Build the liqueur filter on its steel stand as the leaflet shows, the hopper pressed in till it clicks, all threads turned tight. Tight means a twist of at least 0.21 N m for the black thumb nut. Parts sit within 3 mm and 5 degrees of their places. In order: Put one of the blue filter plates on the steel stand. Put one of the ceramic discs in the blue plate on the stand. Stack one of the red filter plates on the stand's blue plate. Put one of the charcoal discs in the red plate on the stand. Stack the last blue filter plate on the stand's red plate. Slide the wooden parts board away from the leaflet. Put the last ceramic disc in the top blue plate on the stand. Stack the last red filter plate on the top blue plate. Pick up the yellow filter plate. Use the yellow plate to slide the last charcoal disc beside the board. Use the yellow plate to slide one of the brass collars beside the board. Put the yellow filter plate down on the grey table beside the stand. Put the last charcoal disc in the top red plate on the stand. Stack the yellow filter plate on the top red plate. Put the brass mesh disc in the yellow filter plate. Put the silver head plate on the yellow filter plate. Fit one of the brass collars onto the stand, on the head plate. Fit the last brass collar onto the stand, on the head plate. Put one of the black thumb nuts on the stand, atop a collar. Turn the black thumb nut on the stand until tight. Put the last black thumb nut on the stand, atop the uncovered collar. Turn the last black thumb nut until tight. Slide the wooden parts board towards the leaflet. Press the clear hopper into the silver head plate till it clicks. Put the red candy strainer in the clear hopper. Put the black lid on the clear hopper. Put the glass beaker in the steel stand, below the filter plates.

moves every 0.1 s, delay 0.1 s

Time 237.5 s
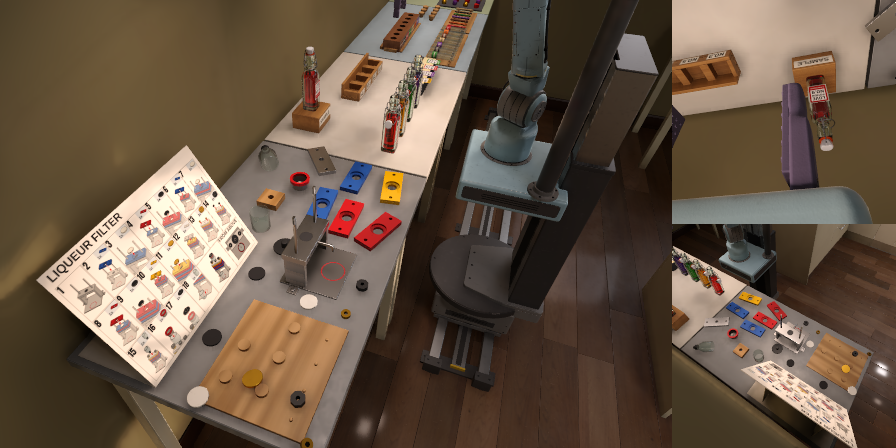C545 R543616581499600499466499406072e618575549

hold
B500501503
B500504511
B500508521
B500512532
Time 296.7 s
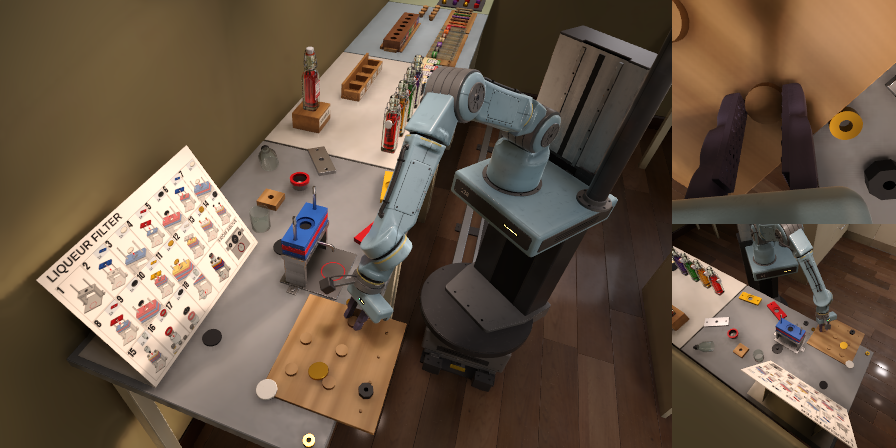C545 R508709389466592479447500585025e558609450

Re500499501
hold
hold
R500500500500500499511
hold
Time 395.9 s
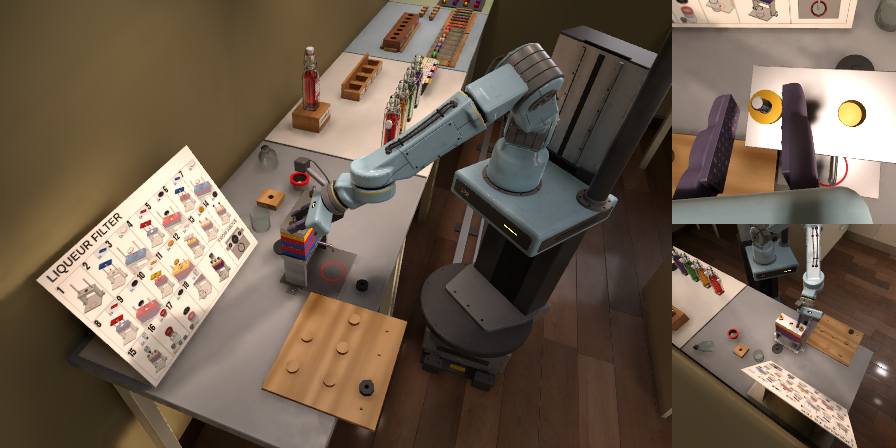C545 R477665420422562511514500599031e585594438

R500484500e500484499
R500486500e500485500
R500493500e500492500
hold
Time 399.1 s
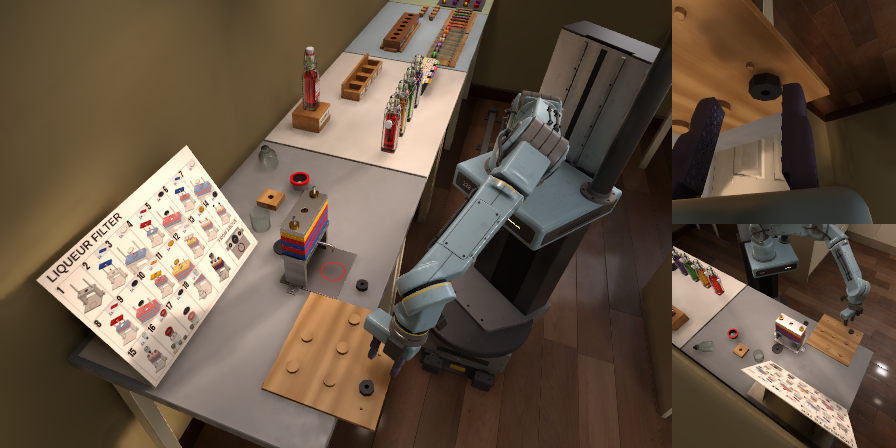C545 R526699351480596478574500433042e588619417

R493502497
R487505493
R483513487
R482521484
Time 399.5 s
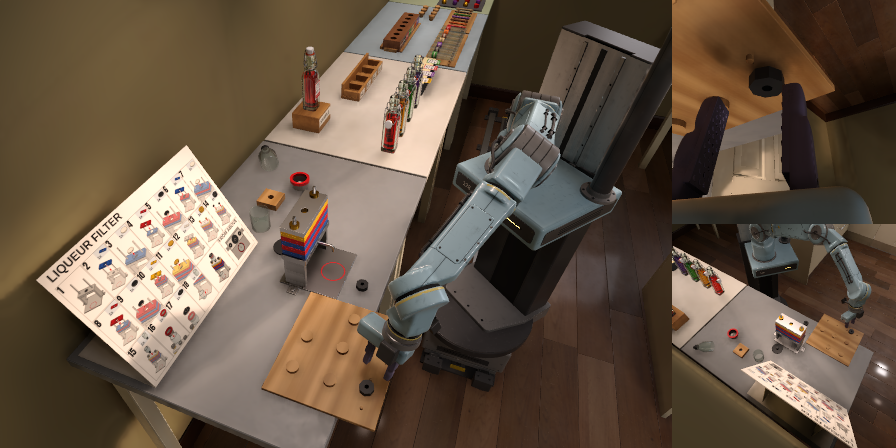C545 R523701349481596478574500432039e586623416

R488521490
R496516497500500500500
R500507499
R500504499
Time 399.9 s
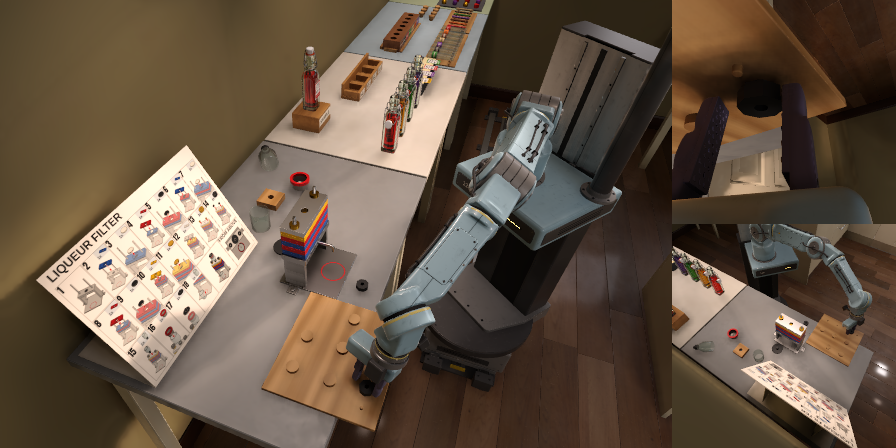C545 R519709345481596479574500432039e580637416

hold
R501500500500500500482
hold
hold
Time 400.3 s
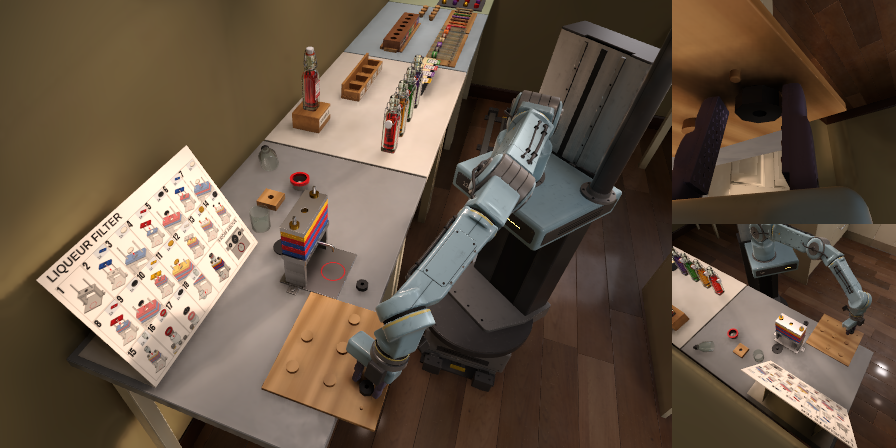C545 R519709345481596479574500432036e579638416

hold
hold
hold
R500498500500500500492
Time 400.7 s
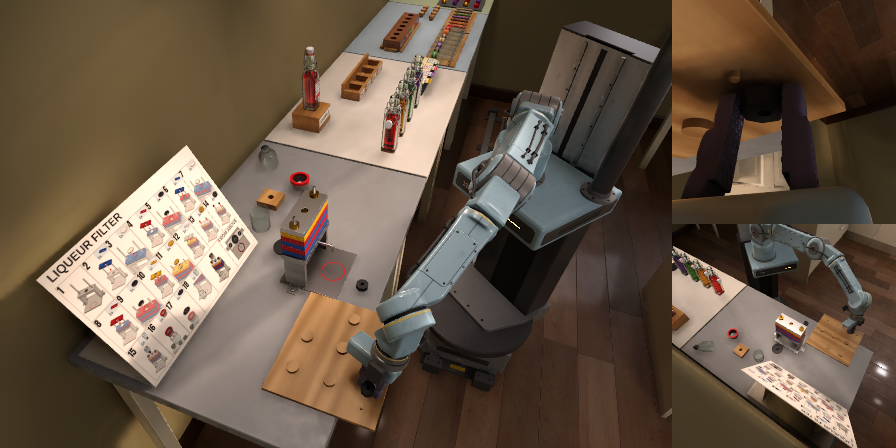C545 R519709345481596479574500432027e580638416

R500490501
R500481503
R499470514
R497464528
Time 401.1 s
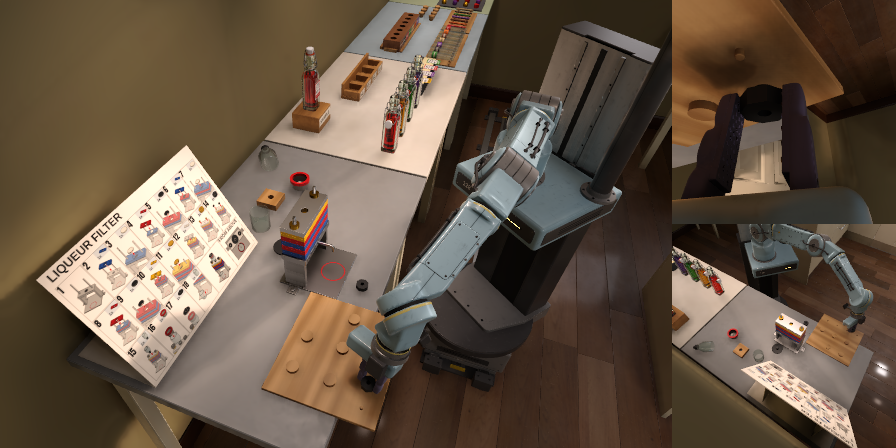C545 R519704346481596478574500433027e580635416

R493463538
R490470542
R488474544
R487475545e498463522
